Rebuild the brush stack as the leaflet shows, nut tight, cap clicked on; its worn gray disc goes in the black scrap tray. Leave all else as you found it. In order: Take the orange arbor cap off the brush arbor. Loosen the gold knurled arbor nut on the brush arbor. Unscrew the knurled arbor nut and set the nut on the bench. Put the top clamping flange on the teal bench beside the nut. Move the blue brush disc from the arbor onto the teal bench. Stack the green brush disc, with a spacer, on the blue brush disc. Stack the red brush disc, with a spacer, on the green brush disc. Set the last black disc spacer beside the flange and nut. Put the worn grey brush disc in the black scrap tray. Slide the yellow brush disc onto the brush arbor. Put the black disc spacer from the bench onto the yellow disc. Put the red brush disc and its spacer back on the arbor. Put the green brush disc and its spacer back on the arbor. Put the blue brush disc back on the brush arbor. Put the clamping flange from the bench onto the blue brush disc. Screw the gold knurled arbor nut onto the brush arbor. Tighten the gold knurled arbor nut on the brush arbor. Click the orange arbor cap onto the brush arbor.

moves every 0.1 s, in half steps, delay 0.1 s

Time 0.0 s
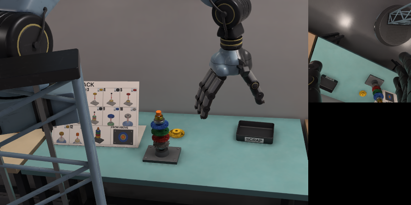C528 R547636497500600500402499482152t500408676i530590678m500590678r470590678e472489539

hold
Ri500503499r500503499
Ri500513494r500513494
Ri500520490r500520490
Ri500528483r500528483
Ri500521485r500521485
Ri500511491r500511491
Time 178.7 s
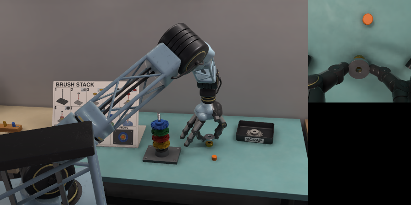C528 R543731600500600501402500480037t500467676i530610669m500528677r470612667e514594508

R473382494i500494503r500492505
R458388490i500493504r500492504
R449394485i500493504r500496502e463428465
R433402484i500494503r500497501e458430464
R422412481r500497501
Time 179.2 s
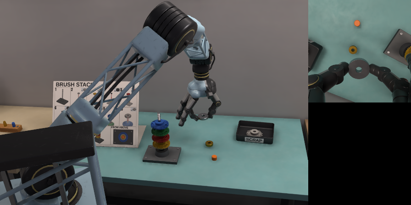C528 R535700597501600501402501480037t500467676i530601674m500528677r470598675e505575500

R410426477
R401436474i500498501r500497501
R393450473
R389462472
R389478472e450456479
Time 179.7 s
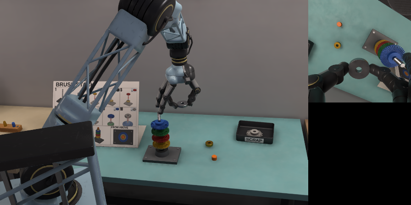C528 R512682592501600501402501480037t500467676i530596676m500528677r470594676e491557492

R399492474
R426510481
R456520490
R481524497
R494522499
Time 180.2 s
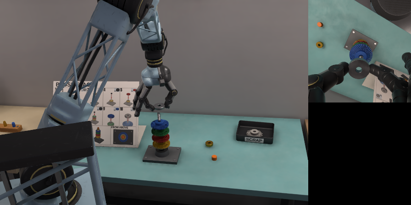C528 R491681586501600501402501480037t500467676i530596676m500528677r470594676e481549489

R500514498
hold
hold
hold
hold
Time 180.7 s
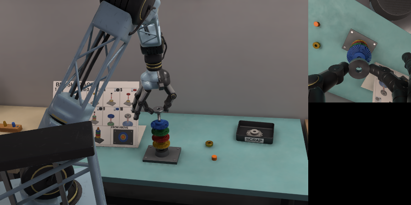C528 R490685586500600501402500480037t500467676i530596676m500528677r470594676e482551491

R500500500
R500504500
R500508500
R500510500
R500508500
R500508500
R498508500
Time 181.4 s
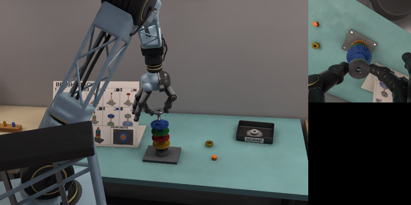C528 R490687586500600500402500480037t500467676i530596676m500528677r470594676e483551491

R498508500
R500504500
hold
hold
hold
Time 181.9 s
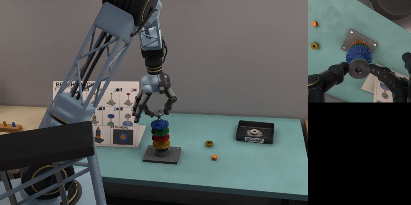C528 R490688586500600501402500480037t500467676i530596676m500528677r470594676e483552492

R498522500t500514496i500499500m500480494
R498544500t500510497m500486496
R500548500t500503499m500495499
R502532500t500499500i500501500m500500499
R500512498m500500499
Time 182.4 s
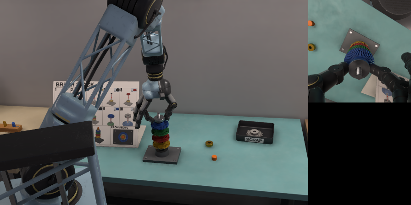C528 R490696586500600500402500480039t500467676i530595676m500529678r470594676e485555495

Rt500499500m500500499
Rt500499500
Rt500497500m500502500
Rt500495500i500509495m500506501r500510495
Ri500516491m500506501r500517491
Rt500498500i500520487r500517491
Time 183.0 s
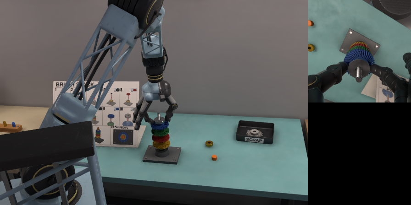C528 R490697586500600501402500480047t500462676i530600674m500533678r470599674e486555496

Ri500516489r500516489
Ri500513490r500514489
Ri500509493r500511491
hold
Rr500504497
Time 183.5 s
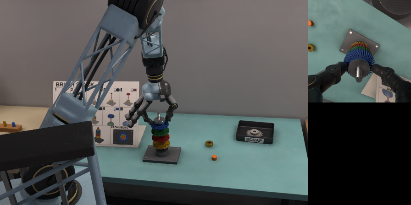C528 R490697586500600501402500480051t500461676i530623659m500536678r470622659e486555496

Ri500501499
hold
R500496500
R500474500
R500448500
R500428498
R502426500t500502500m500498500
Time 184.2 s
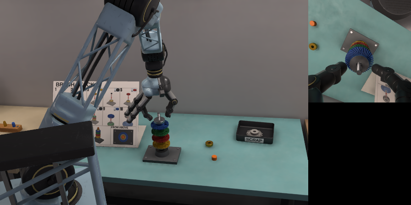C528 R490690586500600501402500480051t500461676i530624657m500536678r470625657e484553494

R515444504t500501500
R532468509t500505499i500498502m500492498r500497502e512504488
R565490517t500501500i500501500m500499500r500499500
R593500525t500502500m500497500
R605514529m500502501r500502499
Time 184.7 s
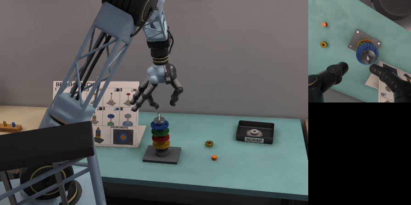C528 R499680588500600501402500479044t500464675i530625657m500532678r470623658e484551489

R607526529r500501500
R605538527
R603550525r500499500
R593562525e557568528
R584574524
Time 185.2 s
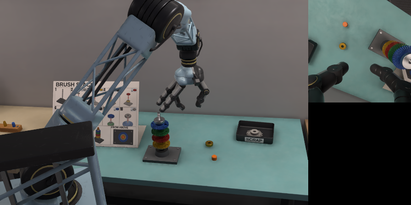C528 R526688595499600500402499480045t500465676i530624658m500533678r470624658e498565495

R572588520
R559598516r500501500
R542606512r500500501
R529610508r500500501
R515604504
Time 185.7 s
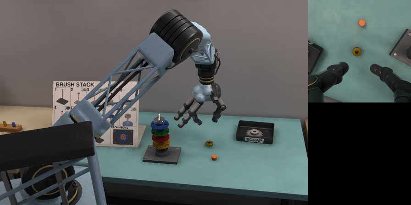C528 R542712600499600500402499480045t500465676i530624658m500533678r470625656e510584504

R504590501e523550519
R498562502
R498538500
R498516500
Rr500502498
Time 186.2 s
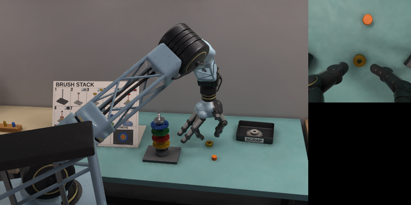C528 R543729600500600500402500480045t500465676i530624658m500533678r470623658e515595508

hold
hold
R500518500
R500536502
R500542502
R500530500t500501500m500498500r500502498
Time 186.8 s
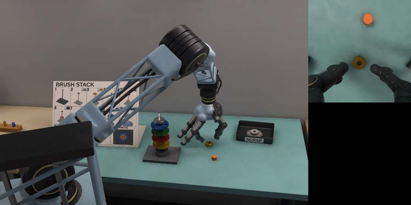C528 R543733600500600501402500480045t500465676i530624658m500533678r470623659e515597510

R502518498t500504500m500495500
R500510498m500495500
R500506500t500504500m500495500
Rt500504500m500495500
Rt500504500m500495500
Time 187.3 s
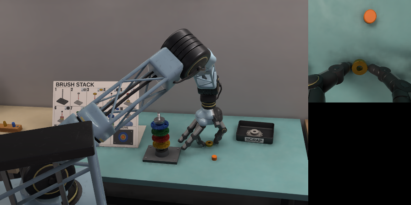C528 R543738600500600501402500480036t500468675i530624658m500528678r470622659e516600511

Rt500504500m500495500
Rt500504501m500500499
Rt500500501m500498499
Rt500505499i500499501m500490497r500501499
R499492496500498500500t500510496i500495504m500481494r500497502
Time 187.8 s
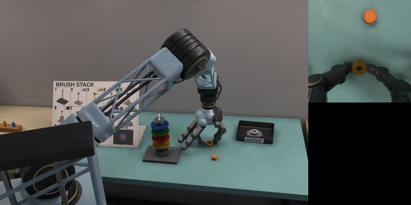C528 R543738600500600501402500480030t500472676i530624658m500525678r470622659e516600511

R496478486500492500500t500514495i500491507m500477492r500493505
R492458473500482500500i500492507m500479492r500492506
R484438458500472500500t500514495i500492506m500478492r500495504
R475426451500464500500i500492506r500498501
R469420452500462500500i500492505
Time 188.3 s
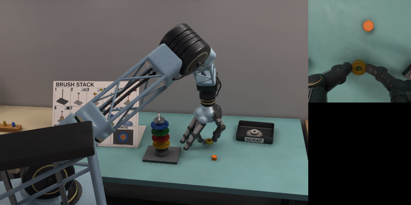C528 R541731595500600501405500469026t500473676i530614665m500522678r470609670e515593505

R463420457500462502500i500492505e489442437
R456420462498462502500r500502498e485446440
R451422467498460502500i500494503
R444422474498460500500
R439424481498462500500i500496502
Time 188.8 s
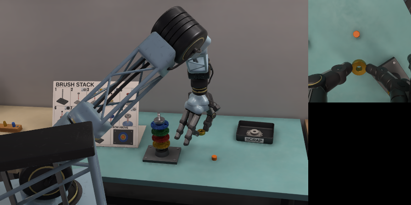C528 R532711585500600501421501438026t500473675i530604672m500522678r470602674e511577490

R433428486498462502500i500495502
R430432492498460502500
R427434497498460502500
R422436505500462502500i500497501r500506496e479470481
R421442510500462502500e482476487
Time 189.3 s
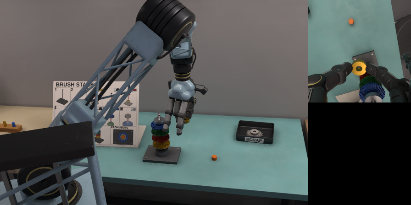C528 R515693581501600501447501415026t500473675i530597675m500522678r470602674e503565482

R421448514498462502500e481480497
R418454518498462502500e481486505
R424466521500466500500e487492510
R444486516500476500500e496500513
R467502511500486502500e502504512
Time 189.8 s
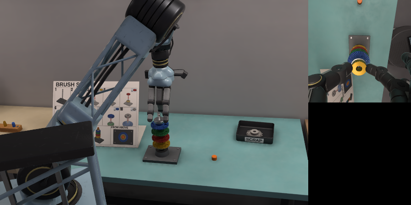C528 R495680585500600501477501403026t500473675i530594676m500522678r470603674e498559481

R486512504e505508509
R496510501
R500506498500500500500
hold
hold
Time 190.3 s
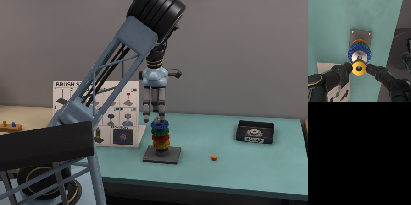C528 R491682586500600501484501401026t500473675i530594676m500522678r470603674e498560483

R500498500
hold
R502502500
R502506500
R502510500
R500510500
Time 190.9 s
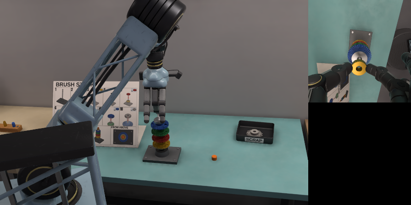C528 R491683586500600501484501401026t500473675i530594676m500522678r470603674e498561483

R500508500
R500508500
R500508500
R500498500
hold
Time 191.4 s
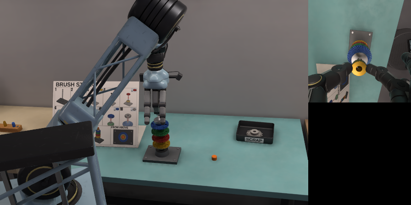C528 R491684586500600501484501401026t500473675i530594676m500522678r470603674e499561484

hold
hold
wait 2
R498496498
R498494498
R498492498
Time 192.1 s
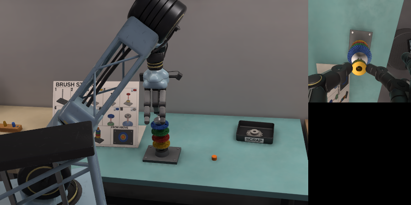C528 R491684586500600501484501401026t500473675i530594676m500522678r470603674e499561484

R498492500
hold
hold
hold
R500500498
R500504498
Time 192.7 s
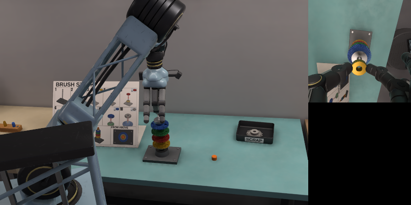C528 R491682586500600501484501401026t500473675i530594676m500522678r470603674e498560483

R502508500
R502510500
R500510500
R500508500
R500498500
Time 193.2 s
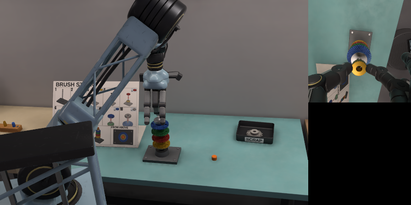C528 R491684586500600501484501401026t500473675i530594676m500522678r470603674e499561484

hold
hold
hold
hold
hold
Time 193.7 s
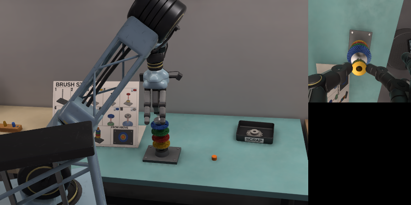C528 R491684586500600501484501401026t500473675i530594676m500522678r470603674e499561483

R498496500
R498492500
R498490500
R498492500
R498496500
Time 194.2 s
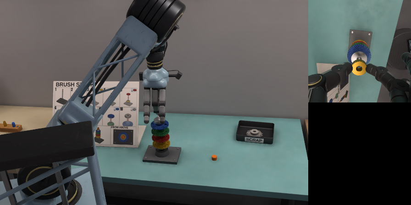C528 R491683586500600501484501401026t500473675i530594676m500522678r470603674e498560483

hold
hold
R500502500
R500506500
R498508500
R498510500
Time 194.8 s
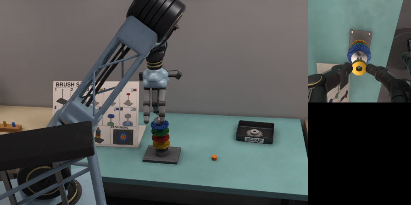C528 R491683586500600501484501401026t500473675i530594676m500522678r470603674e498560483

R500510500
R500510500
hold
R500502500
hold
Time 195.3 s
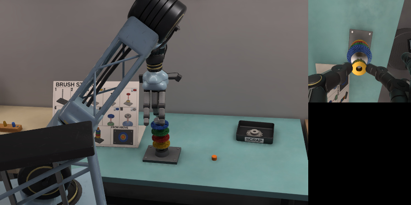C528 R490685586500600501484501401026t500473675i530594676m500522678r470603674e499561484

hold
hold
R500512498
R500526498
R500526500
R500516500500506500500
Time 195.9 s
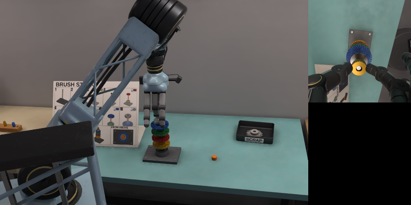C528 R490688586500600501484501401026t500473675i530594676m500522678r470603674e499562485

R500504498500540500500
R500500498500576500500t500514495m500479493
R500500500500596500500
R500500500500600500500e454470519
R502500500500602500500
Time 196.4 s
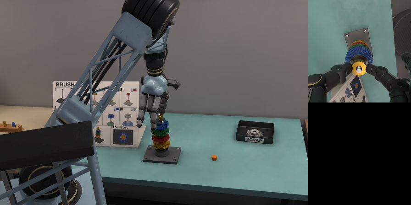C528 R490690586500600501451500413026t500473675i530594676m500522678r470603674e494558489

R502500500500604500500
R502500500500604498500
R502500498500604498500
R502500498500604500500
R502500498500602500500e460482518
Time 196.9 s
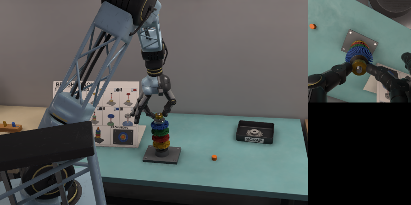C528 R490690586500600501400500494026t500473675i530594676m500523678r470603674e481551494

R502500498500600500500
R502500498500600498500
R502500498498600498500
R502500498498600500500
R502500498500600500500
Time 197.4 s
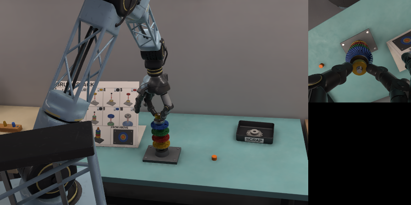C528 R490690586500600501433499575026t500474675i530594676m500523678r470603674e471547499

R502500498500600500500e466492517
R502500498498600498500
R502500498498600500500
R500500498498600500500
R499500496500600500500
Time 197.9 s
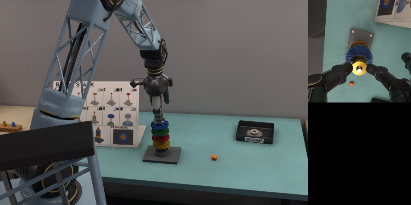C528 R490690586500600501516499599026t500474675i530594676m500523678r470603674e462545504

R500500498498600500500e470496517
R500500498498600500500
R500502498498600500500
R499500496500600500500
R500500498500598500500
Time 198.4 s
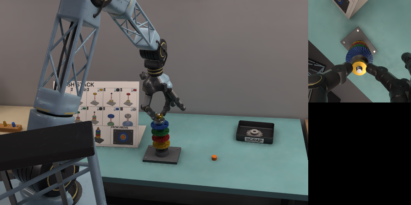C528 R491691586500600501587500550026t500474675i530594676m500523678r470603674e453544508

R500500498498598500500
R500500498498600500500e476502518
R500500498500600500500
R500500498500600500500
R498500498500600500500
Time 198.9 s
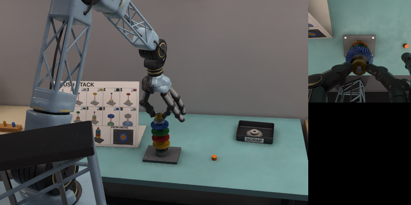C528 R491691586500600500593500464026t500473675i530594676m500522678r470603674e446544512

R498500500500600500500
R498500500500598500500
R500502500500598500500t500510497m500486495r500503498
R500500500500600500500t500502499m500497499r500501499e476504516
R500500500502594500500t500499500m500501500r500501500
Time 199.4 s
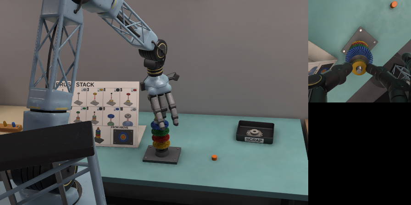C528 R491691586500600499531499405026t500473675i530594676m500522678r470603674e438545518

R500502500502560500500
R500500500500524500500t500499500
R500500500t500499500m500501500
Rt500496500i500506498m500504500r500504498
Rt500491500i500514492m500510499r500511492
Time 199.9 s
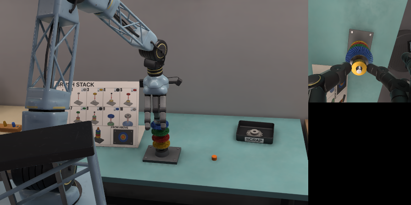C528 R491691586500600500486500401031t500471675i530594676m500525679r470603673e434545520

Ri500520489r500511492
Rt500496500i500518488m500505500r500515489
Ri500515490r500515489
R500500500500478500500t500502500i500509492
R500500500500440500500i500507494
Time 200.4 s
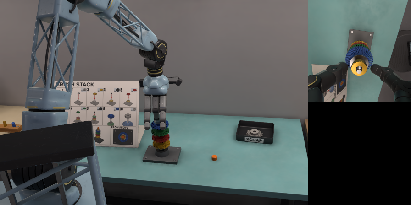C528 R491691586500600500487500401047t500463676i530617663m500534678r470617664e434545520

R500500500500410500500r500504496
R500500500500400500500
R500500500500398500500r500502498
R500498500500398500500
R500498498500398502500e537496476
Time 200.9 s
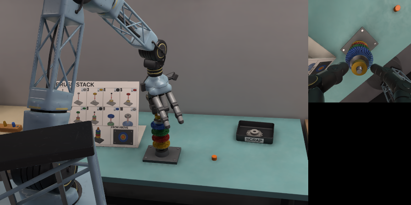C528 R491691586500600499556499417045t500465676i530624657m500533678r470624657e440544516

R500500498500398502500
R500500500500400500500
R498500500500400500500
R498500500500398500500
R502500498500398502500
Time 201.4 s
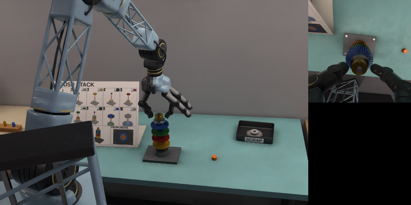C528 R490691586501600500600499493045t500465676i530624657m500533678r470624657e448544511

R502500500500400502500e537502478
R500500500500400500500
R500500500500400500500
R498500500500398500500
R500500500500398500500
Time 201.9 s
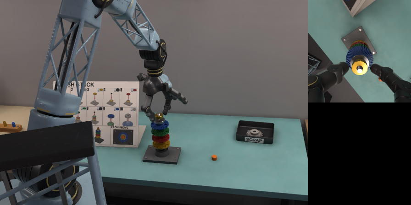C528 R490691586500600500567500574045t500465676i530624657m500533678r470624657e456544507

R502500498500400500500e540506480
R500498498500400500500
R500500500500400500500
R500500500500398500500
R500500500500398500500
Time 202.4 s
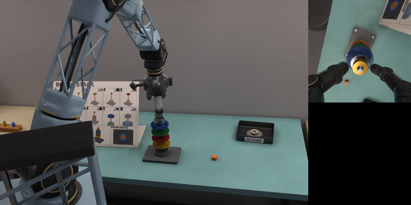C528 R490691586501600501484499599045t500465676i530624657m500533678r470624657e465545502

R502500500500398500500
R500500500500400500500e545516479
R498500500498400500500
R500500500498400500500
R500500500500398500500
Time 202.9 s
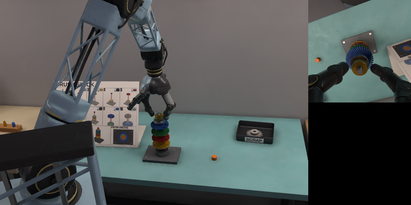C528 R490691586500600501417500556045t500465676i530624657m500533678r470624657e475549497

R500502500500398500500
R502500500500400500500e551524478
R500500500500400500500
R500500500500400502500m500499500
R500500500500400500500t500504500m500495500
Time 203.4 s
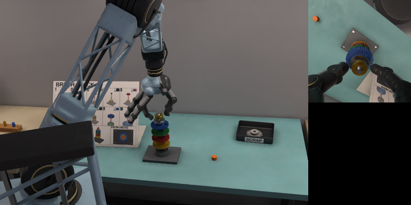C528 R490690586500600501408500461045t500465676i530624657m500533678r470624657e487554492

R500500500500400500500
R498500500500398500500t500504500m500495500
R498502500500398500500t500504500m500494500e554542480
R500502500500414500500t500504500m500495500
R500500500500452500500t500504501m500494500
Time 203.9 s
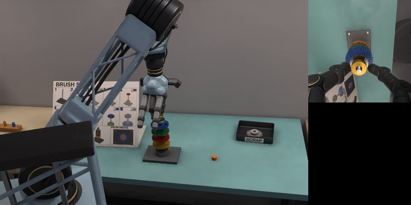C528 R490690586500600501474501403035t500469676i530624657m500527678r470624657e499562487

Rt500501501m500494500
R498500500500500500500t500501500m500497499
Rt500506498i500497503m500489496r500497503
R500500500500504500500t500512496i500493506m500482493r500493506
R500500500500532500500t500514495i500493506m500478491r500493506
